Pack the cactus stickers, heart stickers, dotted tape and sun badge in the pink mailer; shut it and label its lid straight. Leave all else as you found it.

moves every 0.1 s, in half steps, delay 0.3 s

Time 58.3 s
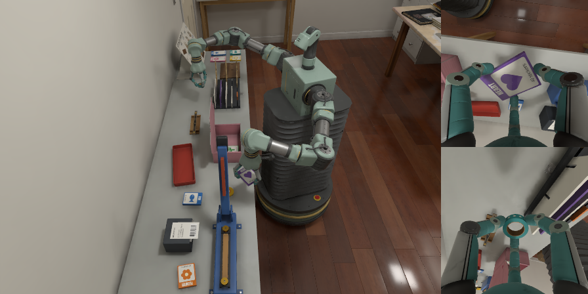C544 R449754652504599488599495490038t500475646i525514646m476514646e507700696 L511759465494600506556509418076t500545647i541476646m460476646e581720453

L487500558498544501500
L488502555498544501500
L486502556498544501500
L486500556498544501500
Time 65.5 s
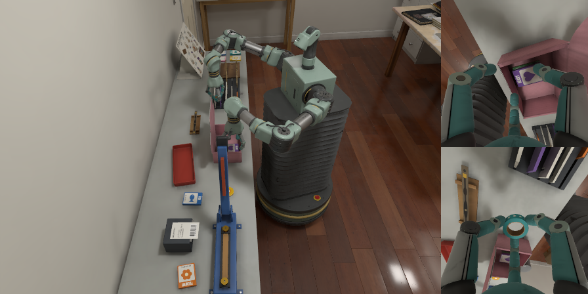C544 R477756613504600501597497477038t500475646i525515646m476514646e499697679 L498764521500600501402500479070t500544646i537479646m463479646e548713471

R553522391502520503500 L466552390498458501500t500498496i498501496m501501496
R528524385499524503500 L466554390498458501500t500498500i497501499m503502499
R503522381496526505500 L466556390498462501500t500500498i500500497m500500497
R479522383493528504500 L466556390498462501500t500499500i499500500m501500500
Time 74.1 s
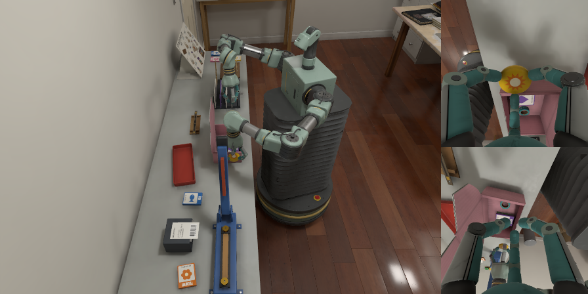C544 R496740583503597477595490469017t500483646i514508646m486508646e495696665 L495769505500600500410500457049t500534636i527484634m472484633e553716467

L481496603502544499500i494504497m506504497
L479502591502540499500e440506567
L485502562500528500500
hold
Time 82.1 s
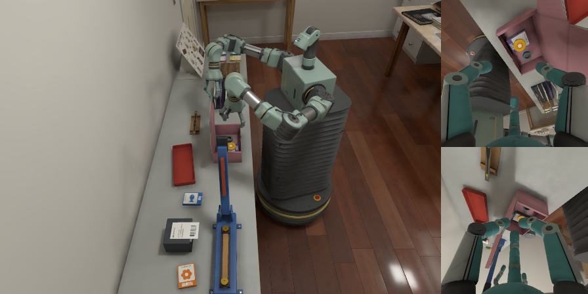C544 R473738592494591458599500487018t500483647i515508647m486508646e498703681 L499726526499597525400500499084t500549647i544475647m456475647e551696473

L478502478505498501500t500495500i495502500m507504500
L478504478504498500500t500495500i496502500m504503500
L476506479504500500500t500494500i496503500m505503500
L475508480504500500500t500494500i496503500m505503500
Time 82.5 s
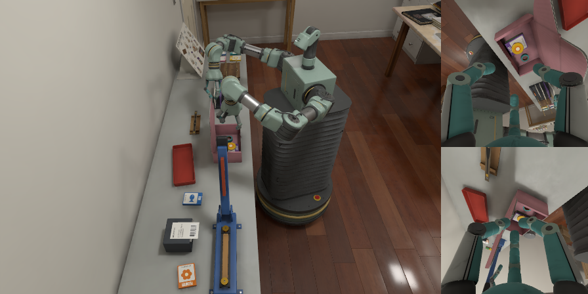C544 R473738592494591458599500487018t500483647i515508647m486508646e498703681 L495726522499596528400500498074t500544647i539478647m460477647e551696473

L472510479505498501500t500494500i496503500
L472512479505498501500t500495500i495502500m505503500
L472514479505498501500t500494500i495502500m505503500
L470516480504500500500i495502500m505503500
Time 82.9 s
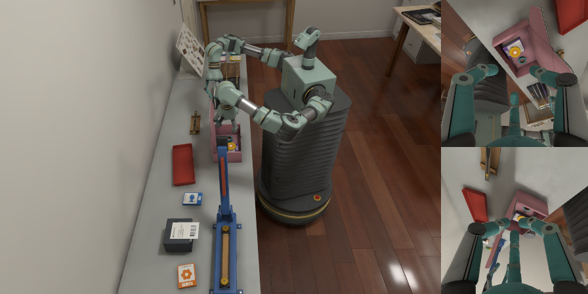C544 R473738592494591458599500487018t500483647i515508647m486508646e498703681 L490727518499595531400500498060t500536647i534480647m466481647e550697473

L469516479504500500500t500494500i496503500m505503500
L469514479504498500500i496503500m505503500
L469514479505498501500t500495500i496503500m505503500
L470514480505498501500i495503500m505503500
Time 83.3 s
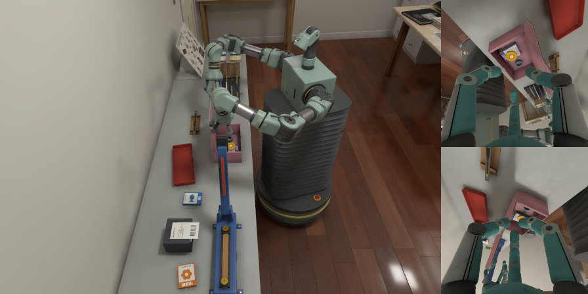C544 R473737592494591458599500487018t500483647i515508647m486508646e498703681 L484730514499594535400500497047t500529647i529483647m472484647e548699474

L470516480505500501500t500495500i495503500m505503500
L470514480505498501500i495503500m505503500
L470514480t500494500i495503500m505503500
L470514480504498500500i495503500m505502500
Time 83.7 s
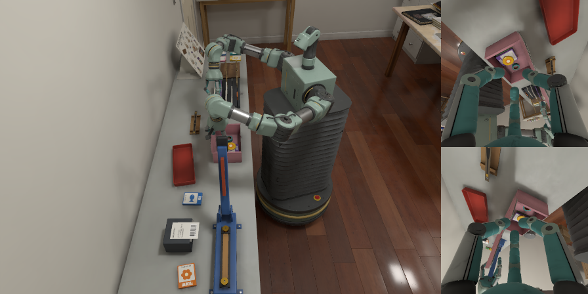C544 R473738592494591458599500487018t500483647i515508647m486508646e498703681 L478733510499592538400500496035t500524647i524486647m478487647e545700476

L472514479504500500500i495503500
L481510488t500496498i495503498m505503498
L493504495501500502500t500500499i498501500m501501500
Lt500501500
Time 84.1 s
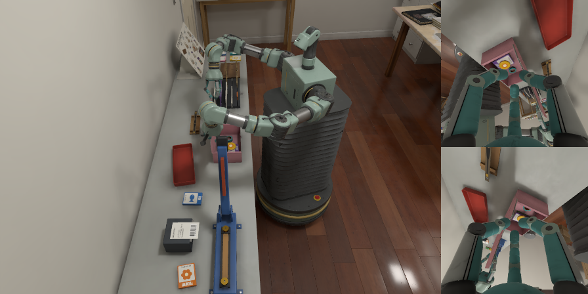C544 R473738592494591458599500487018t500483647i515508647m486508646e498703681 L473736507498591541400500495024t500518647i519489647m483490647e541701480

hold
hold
hold
hold
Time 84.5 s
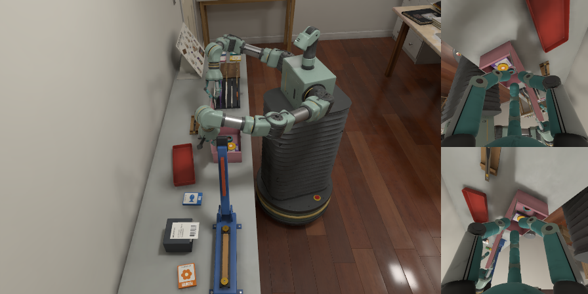C544 R473738592494591458599500487018t500483647i515508647m486508646e498703681 L469738504498591542400500495017t500516646i515492647m486492647e539702482

L504498502
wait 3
R500518488500504500500 L504518511500496500500
R500540477500508500500 L504538519500490500500
R501552469500518500500 L505550525500482500500
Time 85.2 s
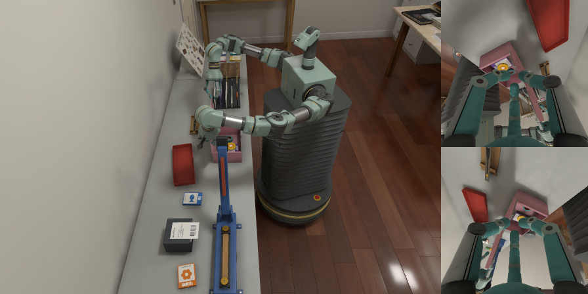C544 R473737592494591458599500487018t500483647i515508647m486508646e498703681 L469738505498591542400500495017t500517647i515492647m486492647e539702482

R501546474500526500500 L504546523500474500500e509554476
R503528482498536501500 L506530518500464500500
R506514490498540501500 L507514512500458500500
R509504495500544500500 L509502508501456502500
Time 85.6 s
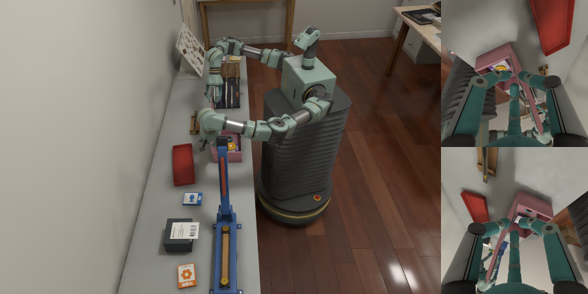C544 R472743589493591459598500482018t500483647i515508647m486508646e496706679 L469743507496591542401500490017t500517647i515492647m486492647e541706479

R510500497500544500500 L511498507501456502500
R511498496500544500500 L512498505500456500500
R513496495500544500500 L513498506500456500500m499500500
R516498495500544500500 L516498507500456500500
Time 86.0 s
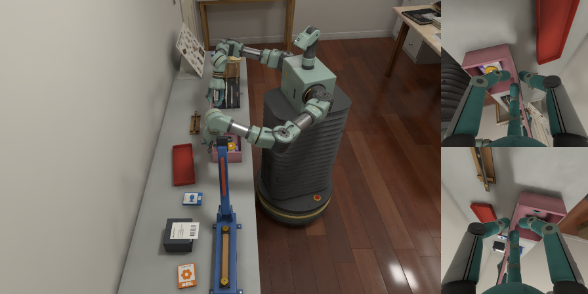C544 R472748586483591461591500459018t500483647i515508647m486508646e495708677 L470748509486591540406500466017t500517647i515492647m486492647e545714473

R518498494500544500500 L518498508500456500500
R519498493500544500500t500502499 L521498509502456499500m498501500
R518498492500544500500m498499500 L519498510502456499500t500498499
R520498491500544500500t500503499m497498501 L520498511500456500500t500497499m497501500
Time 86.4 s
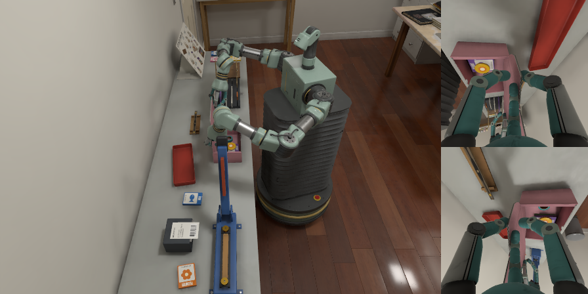C544 R474748586472591468574500433018t500482647i515508647m486509646e495706674 L472748510474591533421499439018t500518647i515492647m487491647e550717469

R519498489500544500500 L520496514500456500500m496501500
R518498487500544500500t500504499m496498501 L521496516500456500500t500496499m495502501
R517498486500544500500t500505498m495497501 L519496517502456499500t500495498
R516498484500544500500 L517498518502456499500
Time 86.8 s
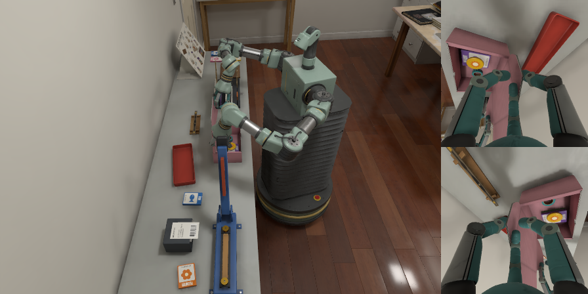C544 R477748584464591477553500415018t500481647i515508647m488510646e494703668 L475748511466591525441500420018t500519647i515492647m488491646e553719466

R515496482500544500500t500506498m495498501 L516498521500456500500t500494498m495502501
R514496480500542500500t500506498m495498501 L516498523500458500500t500494498
R514496480500540500500t500506498m495498501 L514498524500460500500t500493498
R511498480500538500500t500506498 L514498524500462500500t500494498
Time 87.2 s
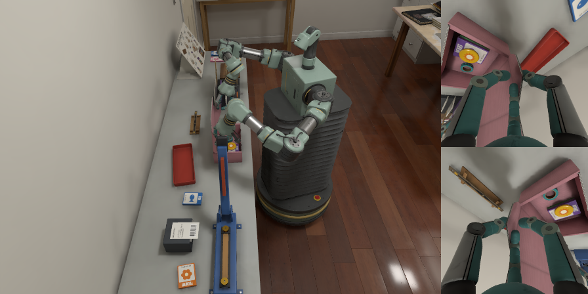C544 R480748582459591488528500404018t500481647i515508647m487509646e493699659 L478748514460590515465500406019t500519647i515492647m486491646e554719466

R510498478500534500500 L513496527500466500500t500495498m497501501
R509498476500530500500t500505498 L510496529500470500500
R508498474500524500500 L508496530500476500500t500496498
R506498474500518500500t500504498m498499501 L507498533499484498500m499501501
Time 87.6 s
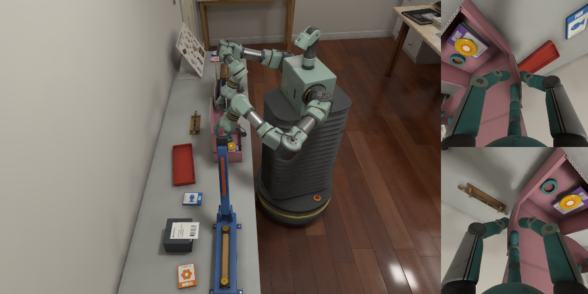C544 R482748578458591499503500400018t500483647i515508647m484508647e493696649 L480748517457590505489500401018t500516647i515492647m484492647e552718467

R503496477m499500500 L505498529t500497498m502500500
R502496496498494501500t500502499m502501500 L503496510500506500500
R501496518498478501500m503502499 L501496486500520500500t500498499m503499499
R498498533500466500500 L496496470500534500500t500499500
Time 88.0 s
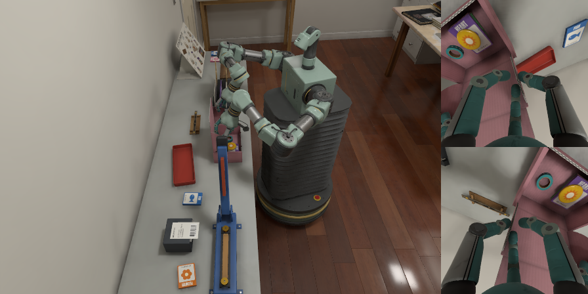C544 R483748573458591505488501401018t500485646i515508647m482507647e493695640 L481748522457591498503500400018t500515646i515492647m482493648e548716470

R497496539500458500500t500501499 L495496468500542500500
R498490536500456500500t500500499m501500500 L496490470500544500500t500499500
R502480531500456500500 L499480475500544500500t500501500
R511466526500458500500t500499500 L507464480500542500500
